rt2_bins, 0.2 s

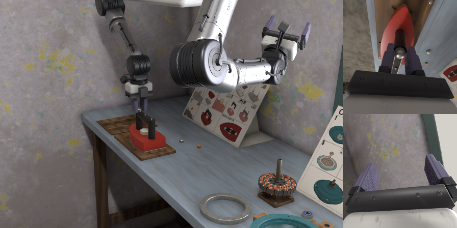R 230 -275 515, 76 17 62, 30 -95 -12, 94. L 104 279 144, 0 0 -100, 98 -22 0, 26. Base. Camera -880 -968 696, 64 69 -34, 74 -68 1

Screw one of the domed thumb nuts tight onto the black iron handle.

0 128 128 128 128 128 128 0 128 128 128 128 128 128 226 128 128 128
